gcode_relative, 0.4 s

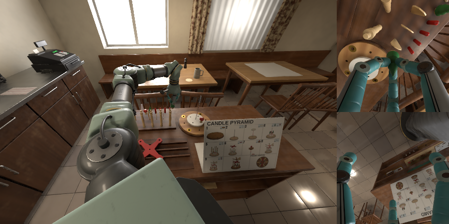R 402 -204 391, 0 0 -100, 0 100 0, 142, tips 0 -82 147, 71 41 147, -71 41 147. L 458 590 195, 1 4 -100, -53 85 3, 11, tips 0 14 146, 12 -7 146, -12 -6 146. Base. Head 56 41. Camera 72 72 671, 42 62 -66, 83 -56 0

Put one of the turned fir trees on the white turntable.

T2 G91 G1 X42.5 Y-79.4 Z-29.2 A-0.4 B-0.5 C-13.8 S0.0
